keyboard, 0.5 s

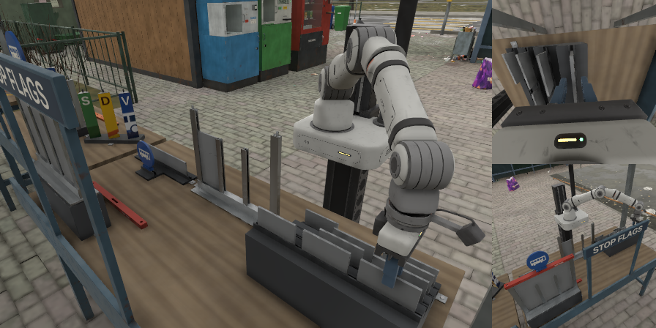R 255 455 408, 1 100 -1, -68 0 -74, 28. Base. Camera 1415, -1 48 88, 100 3 0

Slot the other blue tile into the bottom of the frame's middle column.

> f1 w1 x28
